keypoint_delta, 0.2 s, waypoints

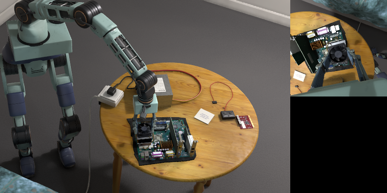R 117 1447 1286, 5 100 0, -99 5 -16, 59. Camera 1548, 6 70 72, 100 -8 0

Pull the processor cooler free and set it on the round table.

R498495500490500498509499501
